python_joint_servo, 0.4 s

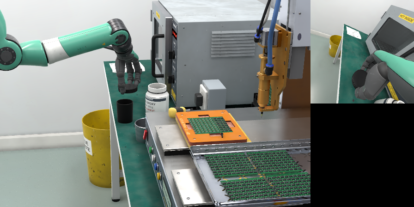R joints -12 13 89 28 -76 -49, 613 220 71, 1 0 -100, 50 87 1, 62, tips 21 15 153, 30 98 154, 6 97 154. Camera 446 -1619 702, 14 92 -36, 99 -14 0
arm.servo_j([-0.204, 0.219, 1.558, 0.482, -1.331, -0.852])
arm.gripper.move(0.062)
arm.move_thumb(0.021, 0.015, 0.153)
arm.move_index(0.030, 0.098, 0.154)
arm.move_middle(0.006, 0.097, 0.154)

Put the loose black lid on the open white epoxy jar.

arm.servo_j([-0.086, 0.424, 1.456, 0.640, -1.708, -1.235])
arm.gripper.move(0.047)
arm.move_thumb(0.024, 0.051, 0.146)
arm.move_index(0.030, 0.075, 0.151)
arm.move_middle(0.007, 0.084, 0.151)
